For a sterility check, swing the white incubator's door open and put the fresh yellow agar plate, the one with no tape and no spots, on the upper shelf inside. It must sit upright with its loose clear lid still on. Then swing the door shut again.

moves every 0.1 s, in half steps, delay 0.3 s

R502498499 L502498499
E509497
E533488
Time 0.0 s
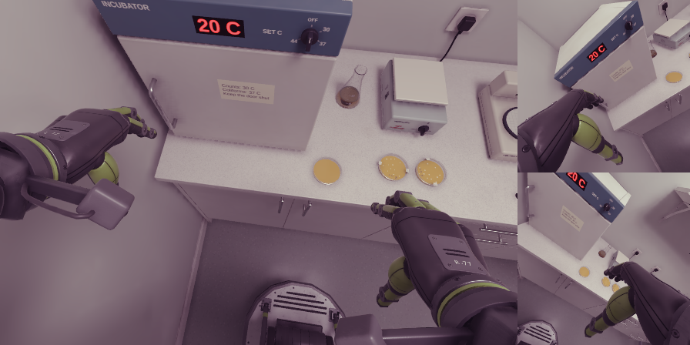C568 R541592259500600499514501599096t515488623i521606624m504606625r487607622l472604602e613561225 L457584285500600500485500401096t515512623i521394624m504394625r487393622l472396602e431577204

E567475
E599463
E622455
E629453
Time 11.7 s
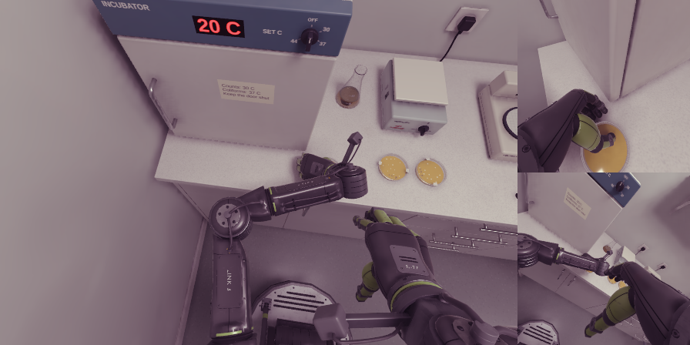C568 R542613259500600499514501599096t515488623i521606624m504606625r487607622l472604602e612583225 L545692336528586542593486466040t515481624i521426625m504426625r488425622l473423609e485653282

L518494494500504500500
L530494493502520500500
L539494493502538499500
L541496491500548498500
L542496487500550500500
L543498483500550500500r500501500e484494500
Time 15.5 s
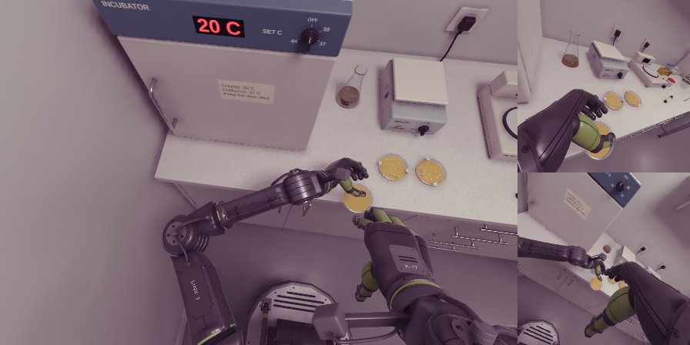C568 R541613259500600499514501599096t515488623i521606624m504606625r487607622l472604602e612583225 L569672311581552472474489404040t515481624i521426625m504426625r488425622l473423609e457663274

L431444521523486446500
L424446525523480448500
L419450528522476450500
L413456531521470454500e528618443
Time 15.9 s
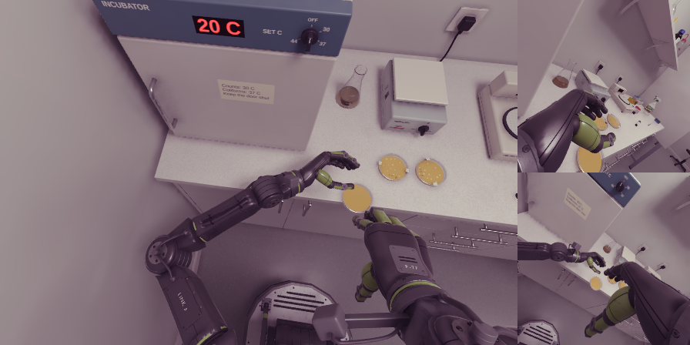C568 R541613259500600499514501599096t515488623i521606624m504606625r487607622l472604602e612584225 L558660313595519477474516405040t515481624i521426625m504426625r488425622l473423609e444674264

L406460531518464457500e536606445
L402464532516462461500e547594449
L400470530515460464500e564590454
L398474529512458466500
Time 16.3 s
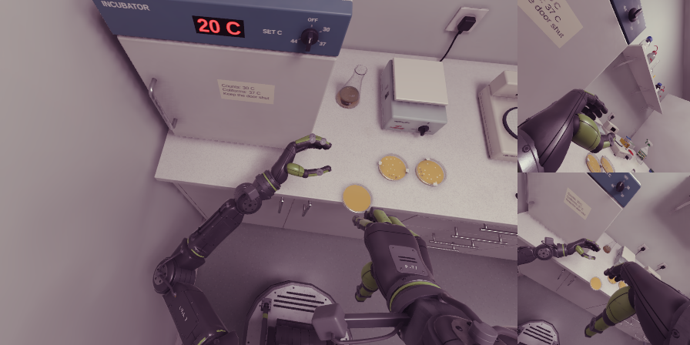C568 R541613259500600499514501599096t515488623i521606624m504606625r487607622l472604602e612584225 L539648321599486497503537407040t515481624i521426625m504426625r488425622l473423609e443693252

L397482527509456469500
L397486527506454473500
L396490525505454472500
L396492521504454474500
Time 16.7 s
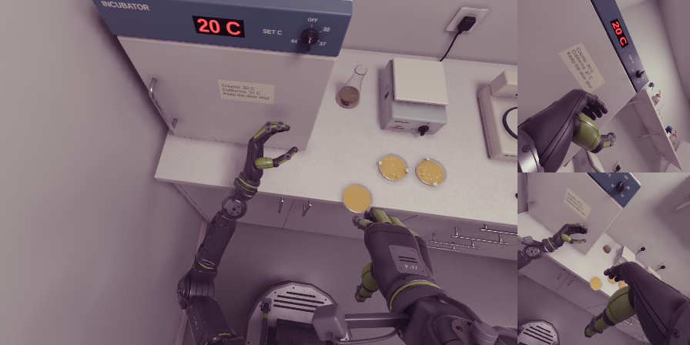C568 R541613259500600499514501599096t515488623i521606624m504606625r487607622l472604602e612584225 L515641329589460524540541418040t515481624i521426625m504426625r488425622l473423609e455712242

L397498519499452477500e534516494
L398502515495452478500e505504497
L396508512493452478500e502500500
L395510510493450478500
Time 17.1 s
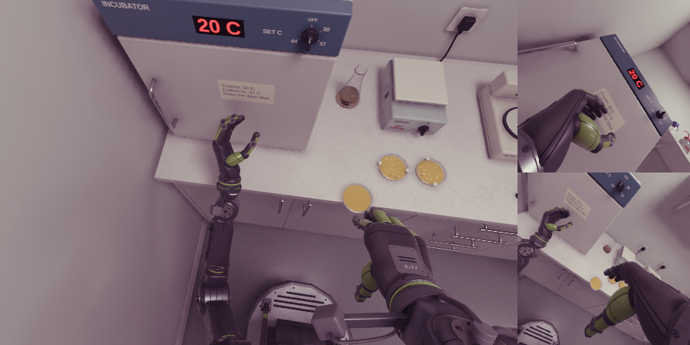C568 R541613259500600499514501599096t515488623i521606624m504606625r487607622l472604602e612584225 L491639335566445550573533440040t515481624i521426625m504426625r488425622l473423609e466719238

L398512507490448481500
L401516503486450482500
L403518502482450479500
L409520503482450481500
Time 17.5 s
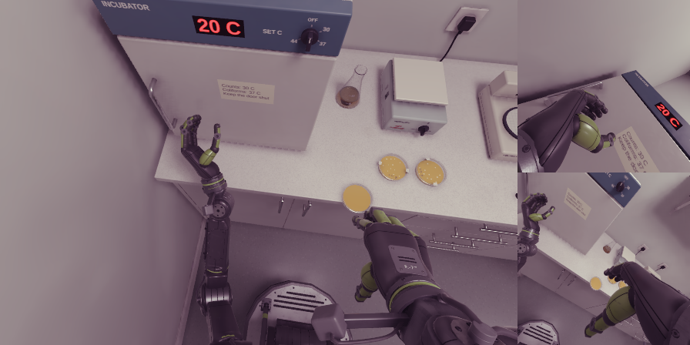C568 R541613259500600499514501599096t515488623i521606624m504606625r487607622l472604602e612584225 L466641339534440573594517470040t515481624i521426625m504426625r488425622l473423609e468720238

L431514514487464487500
L452508530494478492500
L473502543
L490498549
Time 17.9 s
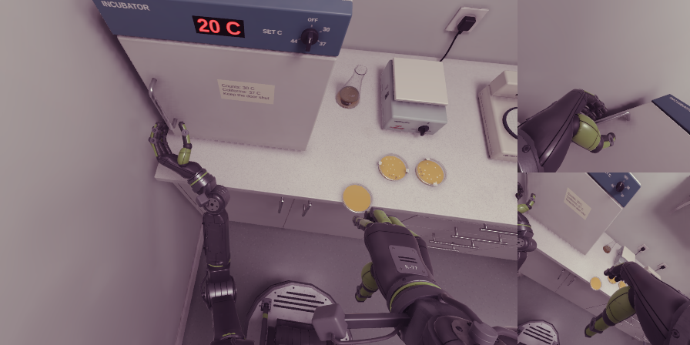C568 R541613259500600499514501599096t515488623i521606624m504606625r487607622l472604602e612584225 L443646341497448585600502505040t515481624i521426625m504426625r488425622l473423609e471719242

L499496541500500500500
L499496529
L501496515
hold
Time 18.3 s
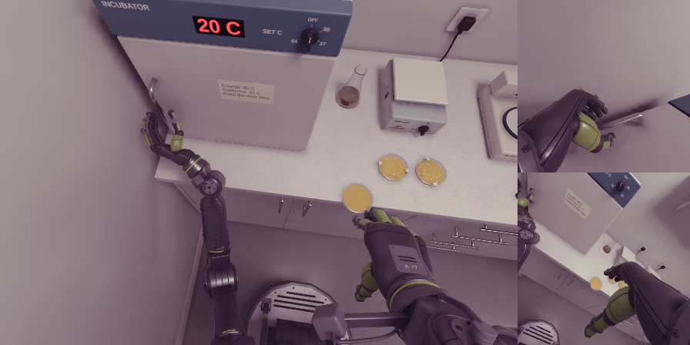C568 R541613260500600499514501599096t515488623i521606624m504606625r487607622l472604602e612584225 L438647351490450586599500511040t515481624i521426625m504426625r488425622l473423609e473714250

L502498499
hold
Lt500495500i500504500m500504500r500505500l500505500
L504496499
L508496502i500504500m500504500r500505500l500505500
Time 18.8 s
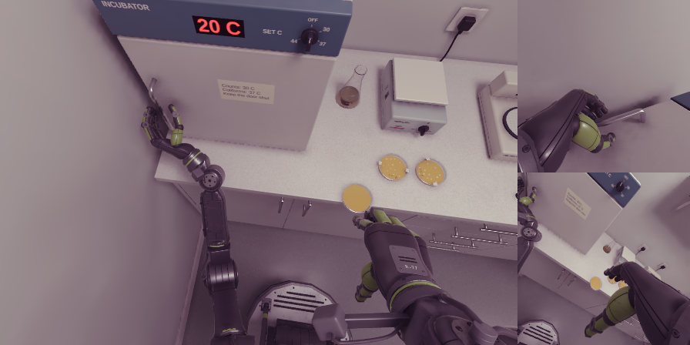C568 R541613259500600499514501599096t515488623i521606624m504606625r487607622l472604602e612584225 L437647354490450586599500512040t515481624i521426625m504426625r488425622l473423609e473711253

L506498501t500496500i500504500m500504500r500505500l500505500
Lt500496500i500504500m500504500r500505500l500505500
Lt500496500i500504500m500504500r500505500l500505500
Lt500496500i500504500m500504500r500505500l500505500
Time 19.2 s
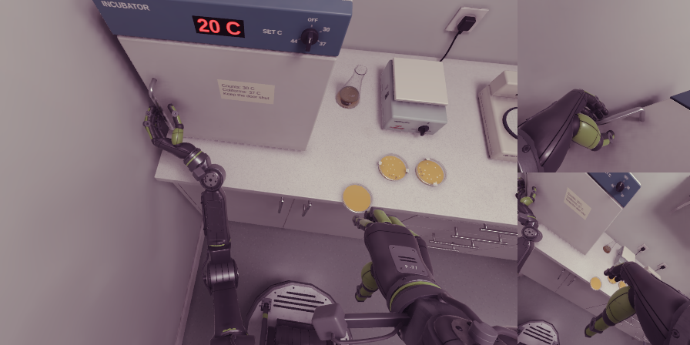C568 R541613259500600499514501599096t515488623i521606624m504606625r487607622l472604602e612584225 L438647355490450586599500511030t515475624i521431625m504431625r488432622l472429609e473711253

Lt500496500i500504500m500504500r500505500l500505500
L502496499t500496500i500504500m500504500r500505500l500505500
Lt500496500i500505500m500504500r500505500l500505500
Lt500496500i500505500m500504500r500505500l500505500
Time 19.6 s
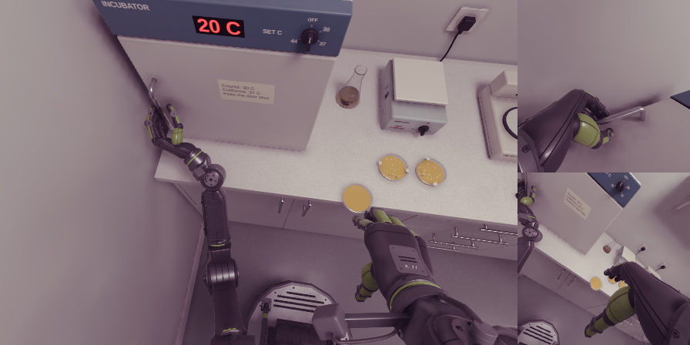C568 R541613259500600499514501599096t515488623i521606624m504606625r487607622l472604602e612584225 L438647355490450586599500511021t515471624i521435625m504436625r488438622l472435609e473711253

Lt500496500i500505500m500505500r500505500l500505500
Lt499495500i500505500m500505500r500505500l500505500
Lt499495500i500505500m500505500r500504500l500505500
Lt500495500i500505500m500505500r500503500
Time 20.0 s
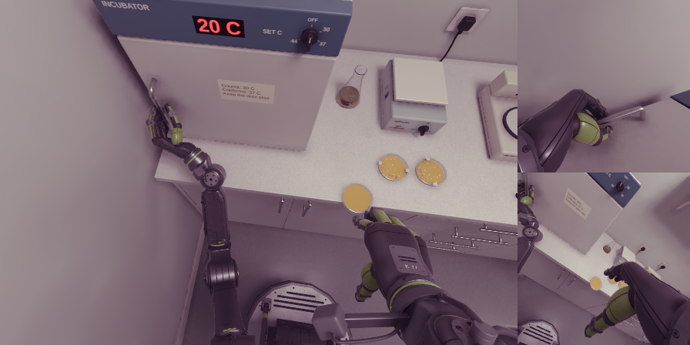C568 R541613259500600499514501599096t515488623i521606624m504606625r487607622l472604602e612584225 L438647355490450586599500511010t516466624i521441625m504441625r488444622l472442609e473711254

Lt500495500i500505500m500505500
Lt501492497i500504498m500502499r500503500l501502500
Lt504472486i499515492m500505496
Lt507457472i498524486m501509493
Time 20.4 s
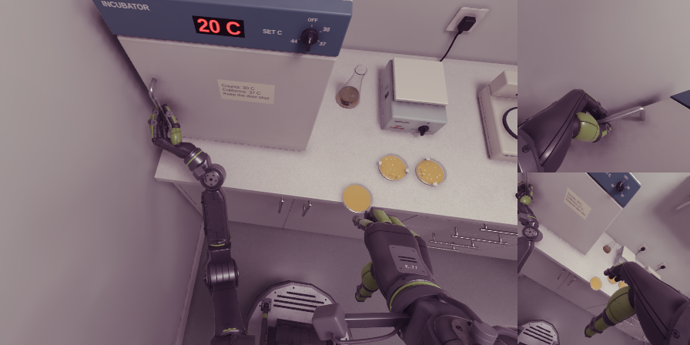C568 R541613259500600499514501599096t515488623i521606624m504606625r487607622l472604602e612584225 L438647355490450586599500511000t515461625i521446626m504447625r488449622l472447609e473711254

Lt509453462i497530481m501512492l500501500
Lt509454462r500501499
Lt510455463i497531481r500503499
Lt510455464m501509495
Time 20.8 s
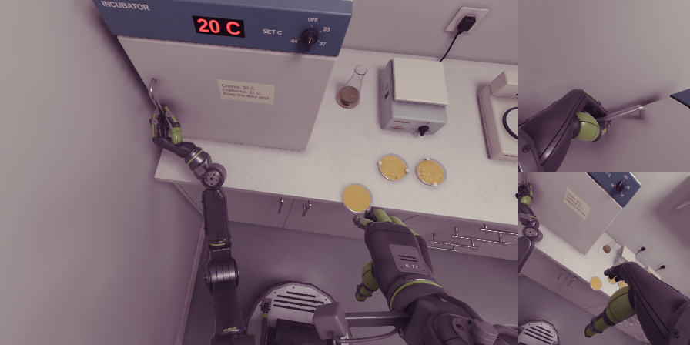C568 R542613260500600499514501599096t515488623i521606624m504606625r487607622l472604602e612584225 L438647355490450586599500512000t515455622i521448625m505452622r488450622l473449609e473711254

L493498486502498499500
L491498477r501504499
L489498467504494499500
L492498457504488499500
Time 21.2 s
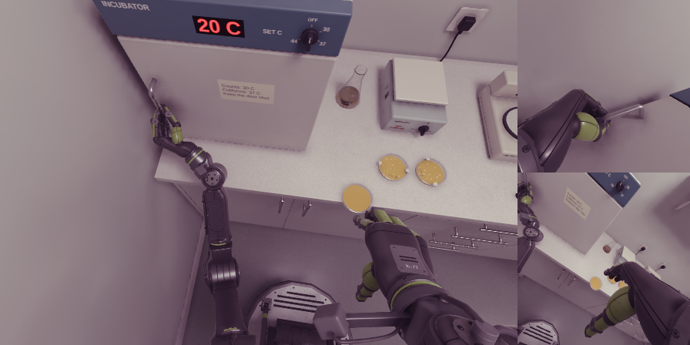C568 R542613260500600499514501599096t515488623i521606624m504606625r487607622l472604602e612584225 L439647355490451586599500512000t514454622i521448625m504453621r487450622l472449609e474711254

L493498445502484499500
L494496437502480500500
L499498428502476500500
L501498418504470501500e505520472
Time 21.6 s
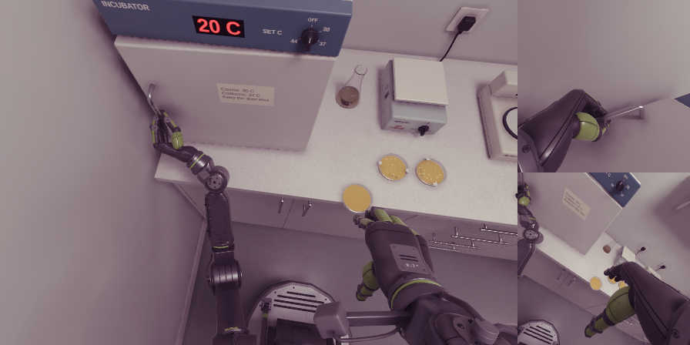C568 R542613259500600499514501599096t515488623i521606624m504606625r487607622l472604602e612583224 L438647348482450585598500521000t515454622i521448625m504454621r488450621l472449609e476714251

L508498405506466501500i497531480m501508495r500503499l500501500e491520467
L514498397508464502500e487520466
L521498394511462505500t510456465i497532480e487518468
L527498395513462507500e497518469
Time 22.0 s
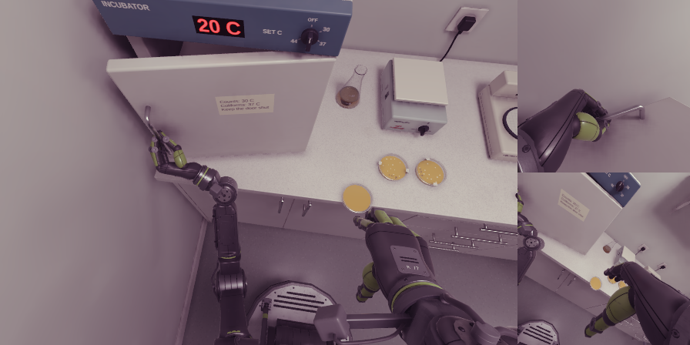C568 R542613259500600499514501599096t515488623i521606624m504606625r487607622l472604602e612583225 L439647333467450580592500539000t515454622i521448625m504454621r488451621l472449609e479717247

L535498397512464509500e495516470
L541498399514466510500r500500501e486512472
L546498402514468511500i497533479e494512474
L552498403514468511500e504512474
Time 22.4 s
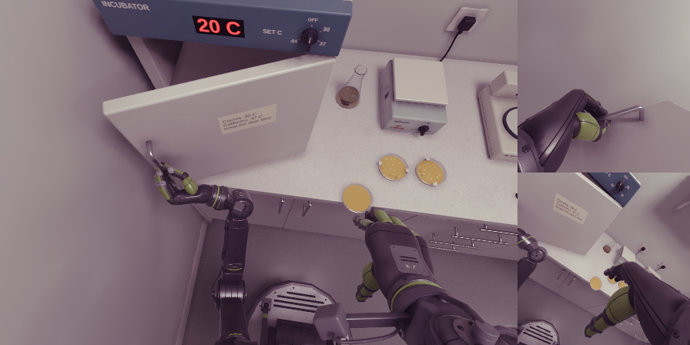C568 R542613259500600499514501599096t515488623i521606624m504606625r487607622l472604602e612584225 L445647309446444563576500565000t516454622i521448625m506454621r488453619l472450609e478722239

L559498407513468513500r499498503e499508479
L562500410513470513500e490506483
L567500415513472515500e498506483
L572500421513472515500e512508482
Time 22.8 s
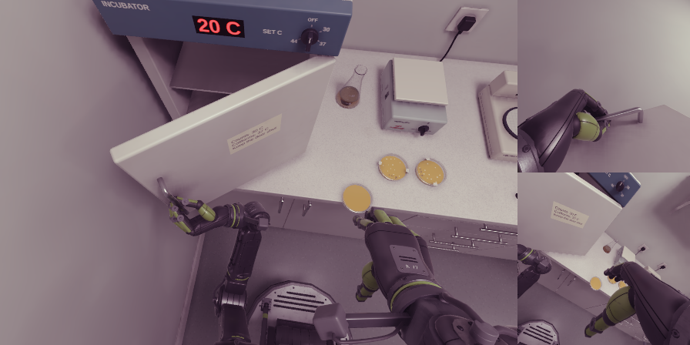C568 R542613259500600499514501599096t515488623i521606624m504606625r487607622l472604602e612584225 L455647291437438547560501580000t516455622i521447625m506454621r489455618l473450609e479724235

L580498424509474513500t509454464r499495505l497499500e526510484
L585498428508476510500
L590498433508476510500
L590498439506478510500
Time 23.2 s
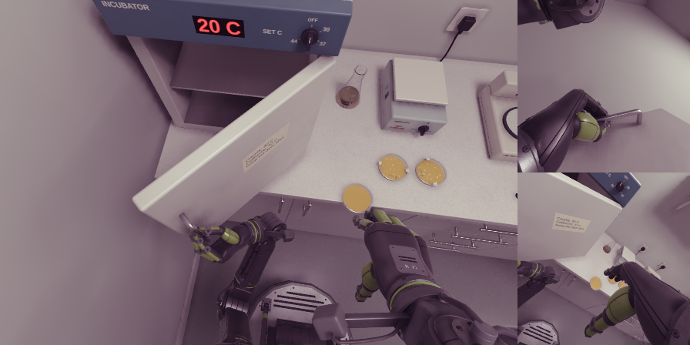C568 R541613259500600499514501599096t515488623i521606624m504606625r487607622l472604602e612584225 L472647271432432529538501592000t515456622i521447625m505455621r489456618l475451609e483727230

L586498449506482508500i497534478r498494505l496500501
L576498458506484508500e530498495
L563498468504488509500e507496506
L553498478504492509500e490496514
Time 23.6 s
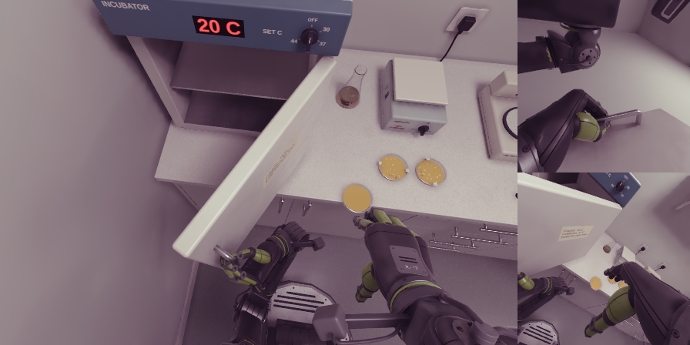C568 R542613259500600499514501599096t515488623i521606624m504606625r487607622l472604602e612584225 L490647258429432516521501598000t515456623i521448625m505455621r489455618l475449609e496728227

L539498483504496509500t510453463i497533478r498494505l494501500e484496517
L529500488504498509500e483498512
L518500494
Lr498494505l492501500
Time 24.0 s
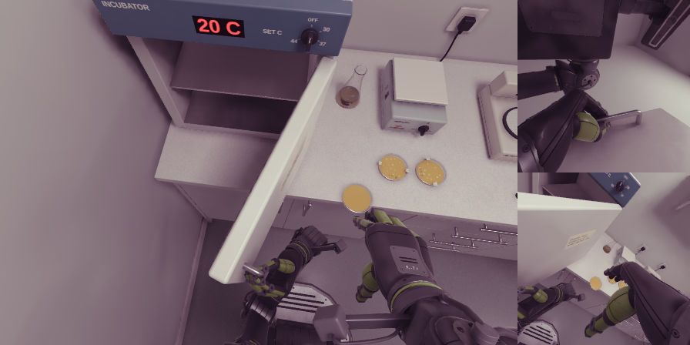C568 R542613259500600499514501599096t515488623i521606624m504606625r487607622l472604602e612584225 L500647253427432509512501599000t515456623i521448625m505455621r488454619l475449610e499727228

hold
L502498499
Lt508459473i498528484m500506497r499495504l493501500
L505500497t503483493i499511496m500502499r500498502l497500500
L507500496t500501500i500499500m501499500r500499500l500499500
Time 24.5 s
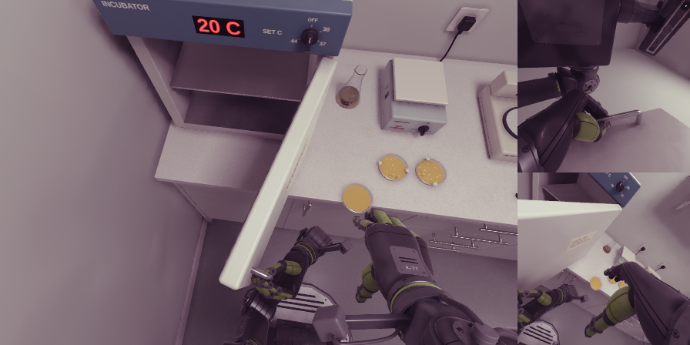C568 R542613259500600499514501599096t515488623i521606624m504606625r487607622l472604602e612584225 L503647252427432508510500599000t515456623i521448625m505455621r488454619l475449610e499726230

L508498494502504509500t500503500i500497500m502496500r500497500l500497500
L510498494500502508500t500504499i500496499m501495500r500495501l499494500
L512498495t499517500i500484499m501484502r498479503l497476499e491500502
L514498493t499521501i500480500m500480504r499473502l497473499e490500508
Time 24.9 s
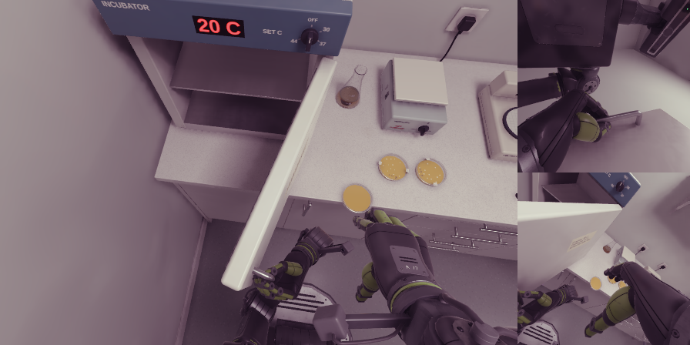C568 R542613259500600499514501599096t515488623i521606624m504606625r487607622l472604602e612584225 L504647252429430508511500599000t516459623i521446626m505455621r489454618l476448609e499727230

L522498495498494501500t500516501i500485500m499483503r500482501l498483499e490496514
L533498500493486503500m499487502r500490501e499494514
L547500503491478504500i500499500m498492501l500501500e501492521
L559500504491472504500m499495501e499488531
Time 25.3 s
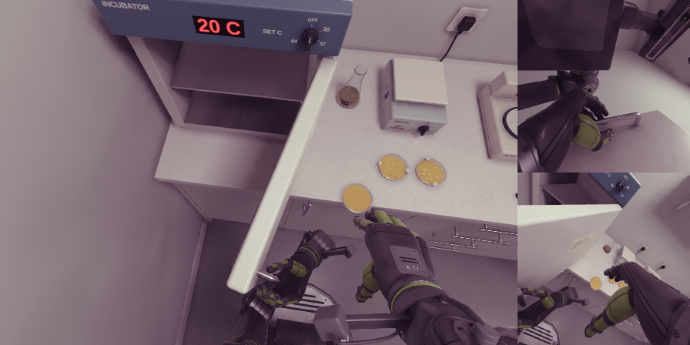C568 R542613259500600499514501599096t515488623i521606624m504606625r487607622l472604602e612584225 L507647251431428509511501599028t515476624i521429625m506437624r487431621l473423609e498727230

L564502509486476507500e498490524
L567508514477488511500e502494511
L571516523464506514500e506502493
L575520530455524516500e512506482
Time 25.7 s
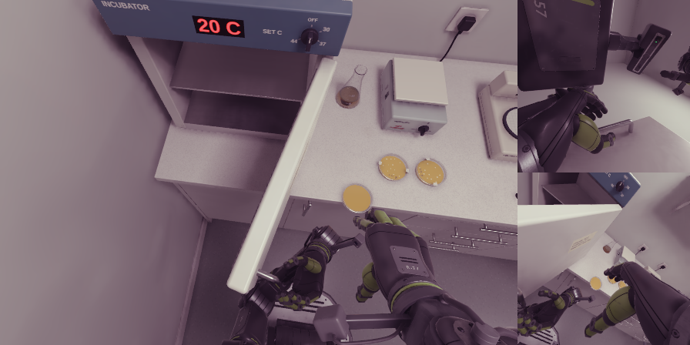C568 R542613259500600499514501599096t515488623i521606624m504606625r487607622l472604602e612584225 L518647251432427501494508600039t515480624i521426625m504426625r487425622l473422609e498725235

L577522533451530517500e512508482
L576522535448532519500e506504491
L576522536448532519500e503498505
L573522538449530517500e503494513
